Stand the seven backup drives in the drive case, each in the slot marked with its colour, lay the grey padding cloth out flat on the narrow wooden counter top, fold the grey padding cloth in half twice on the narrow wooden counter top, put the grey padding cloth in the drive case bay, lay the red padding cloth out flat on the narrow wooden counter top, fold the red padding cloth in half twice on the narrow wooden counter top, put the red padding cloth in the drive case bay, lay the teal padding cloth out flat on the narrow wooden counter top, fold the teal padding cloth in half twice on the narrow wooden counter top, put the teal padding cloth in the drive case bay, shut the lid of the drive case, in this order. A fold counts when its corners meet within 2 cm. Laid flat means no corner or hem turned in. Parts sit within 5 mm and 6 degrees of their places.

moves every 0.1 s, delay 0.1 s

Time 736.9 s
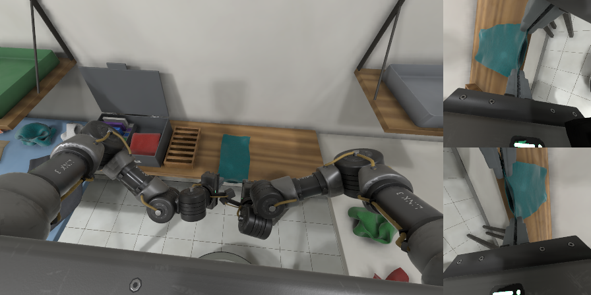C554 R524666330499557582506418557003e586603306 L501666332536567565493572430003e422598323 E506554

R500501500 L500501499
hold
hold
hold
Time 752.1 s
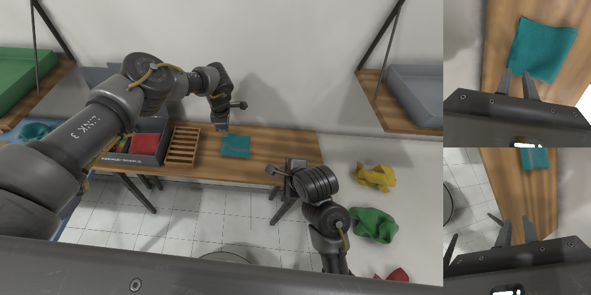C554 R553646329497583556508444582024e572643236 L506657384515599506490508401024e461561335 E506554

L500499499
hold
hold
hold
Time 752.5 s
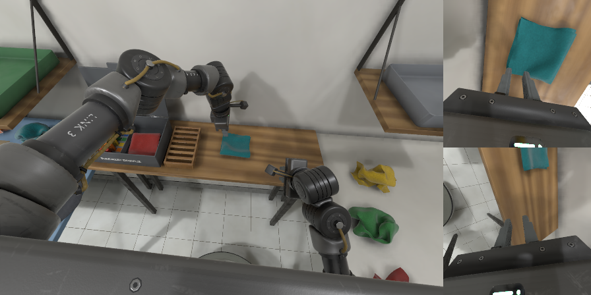C554 R553646329497582557508444582024e573643235 L506657384515599507490509401024e460560336 E506554

L501499499499498500503
L502499499499495499504
L504499498499490498500
L505499497499486498500
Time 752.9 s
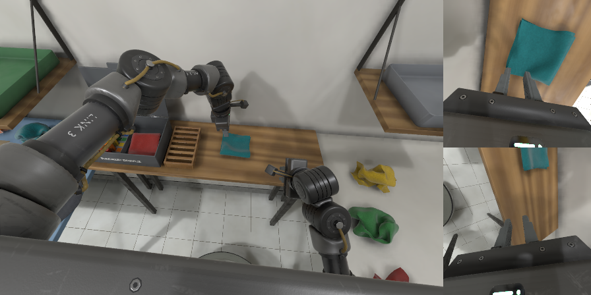C554 R553646329497582556508444582024e572643235 L507657384515599507495508400028e460560336 E506554

L507499496498484498500
L507498496498483497504
L507498496499482497500
L507498496499482497500
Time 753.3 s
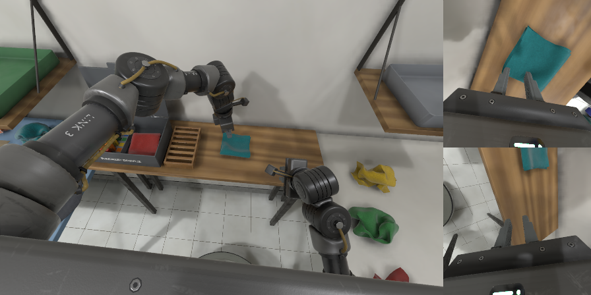C554 R553646329497582556508444582024e572643235 L509656382517598509518505402032e459561336 E506554

L507498496498482497500
L506498496498482497503
L507499496498482497500
L506500496498483498500
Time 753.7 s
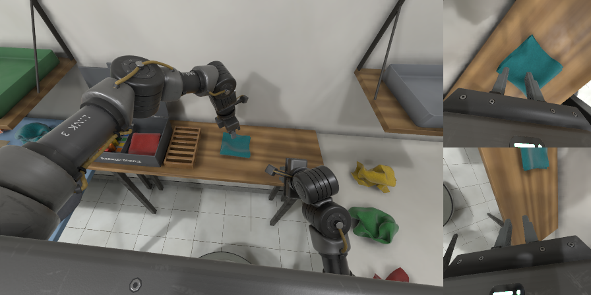C554 R553646329497582556508444582024e572643235 L512655381519598511543502410035e457563336 E506554

L506500497499482498500
L505501497500482499503
L503503497500482499500
L503504497501482499500
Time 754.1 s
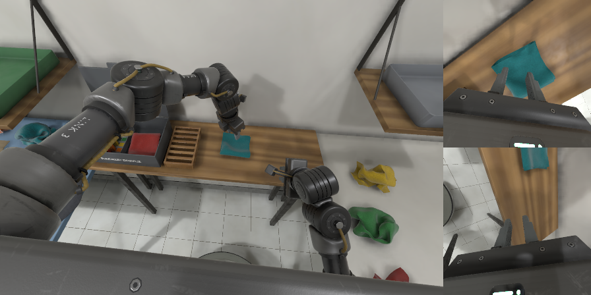C554 R553646329497582556508444582024e572643235 L514656380517597515565500424038e457565336 E506554

L503504498501482499500
L502504498501482500503
L503504498500482500500
L503504498500482500500
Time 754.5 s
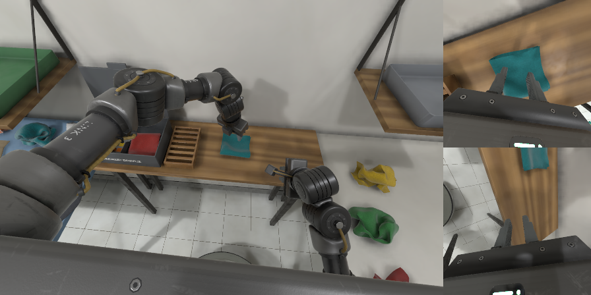C554 R553646329497582556508444582024e573643235 L515657379514597520582500443041e457568335 E506554

L502504498501483500500
L502504497501483500503e507503497
L502503497501482499500e509502498
L502503498501482499500
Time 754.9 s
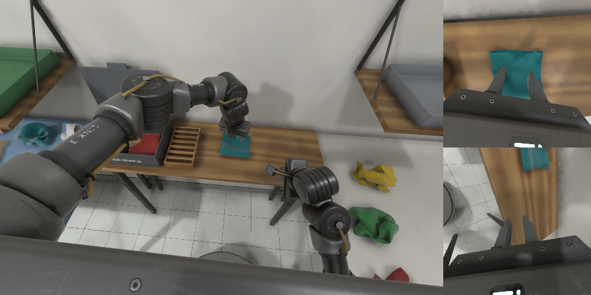C554 R553646329497582556508444582024e573643235 L517659378509597523594500465044e460571333 E506554

L502505498500485500500
L502507498500488500500
L501509498500493500500
L500511499501496500500
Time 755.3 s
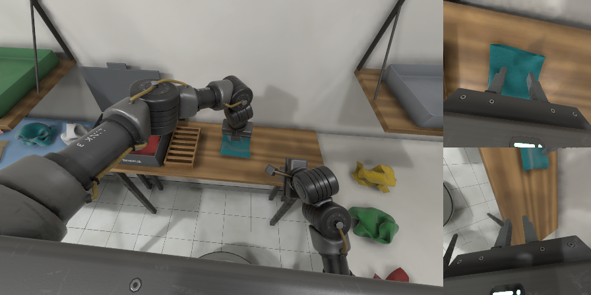C554 R553646329497582556508444582024e572643235 L517661377504597525599500485044e464572332 E506554

L500510500
L500510500
L500508500
L500506500
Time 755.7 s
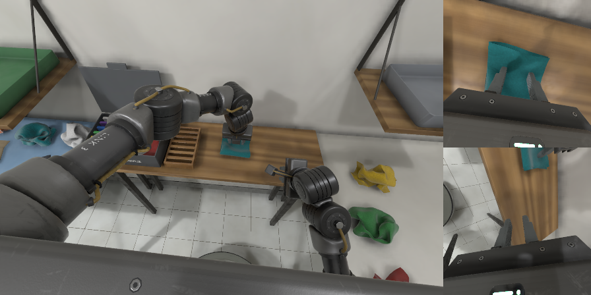C554 R553646329497582556508444582024e573643235 L517666377504597526599500486044e466575330 E506554

hold
hold
L500501500
hold
L500501499500502500500
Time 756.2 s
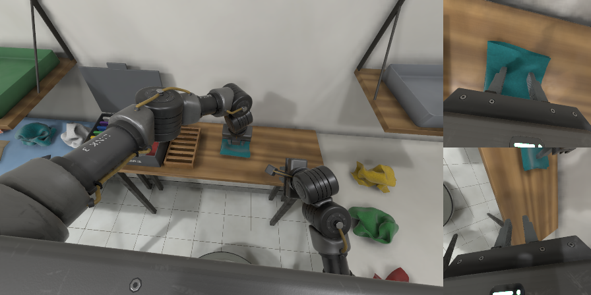C554 R553646329497582557508444582024e573643235 L517666377504597526599500486044e466576330 E506554

L500501498500505500500
L499501496499509500500
L499501494499512500500
L499501494500514500500
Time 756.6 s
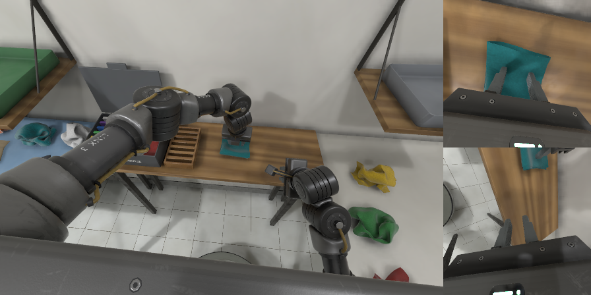C554 R553646329497582557508444582024e572643235 L517666376506597525598500480044e464576331 E506554

L499501494500515500500
L500501493500515500500
L500501493500515500500
L500501492500516500500
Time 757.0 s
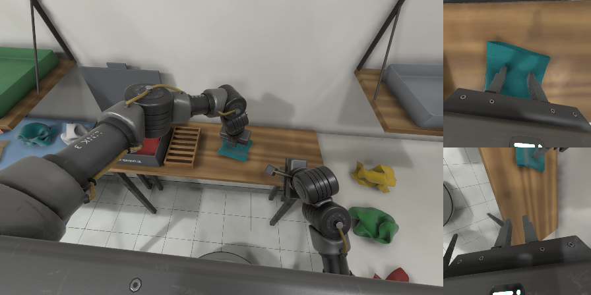C554 R553646329497582557508444582024e572643235 L517666374511597524592499461044e459576332 E506554

L499501492500516500500
L498501493500516500500
L499501493500516501500e494494503
L499501492499515501500e494494502
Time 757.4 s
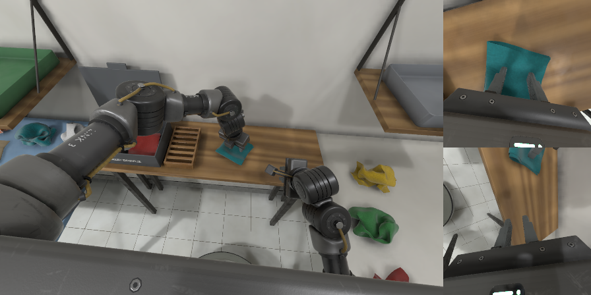C554 R553646329497582557508444582024e572643235 L517666371516596521581500442044e455575334 E506554

L499501492499515500500e495495503
L499501492500516500500
L499501492500516500500
L499501492500515500500
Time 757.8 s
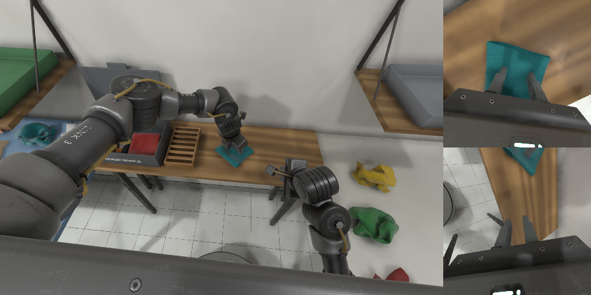C554 R553646329497582557508444582024e572643235 L517666368520597517567500426044e452572335 E506554

L499501492500515500500
L499501491500516500500
L499501491500516500500
L499501491500516500500
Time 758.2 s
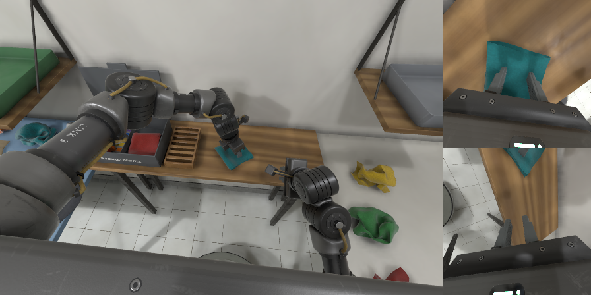C554 R553646329497582557508444582024e572643235 L517666365523596513550500413044e450571335 E506554

L498501492500515500500
L498501492500515500500
L498501491500515501500
L498501491500516501500
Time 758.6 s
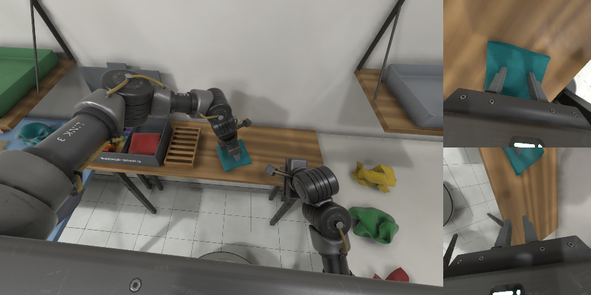C554 R553646329497582557508444582024e572643235 L516666362525596508530500405044e448570336 E506554

L498501490500515500500
L498501489499514500500
L498501487500514500500e501494502
L498501486500513500500
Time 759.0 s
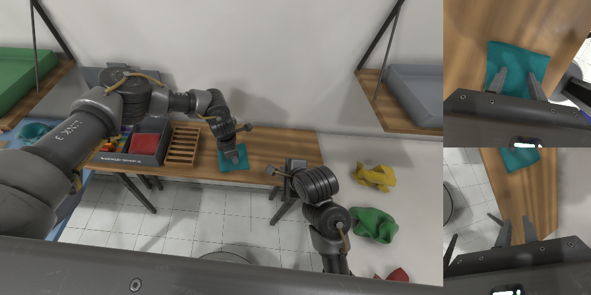C554 R553646329497582557508444582024e572643235 L515666358526596502510500400044e447569336 E506554

L498501486500512500500
L497501487500510500500
L498501486500508500500
L498501488500505500500
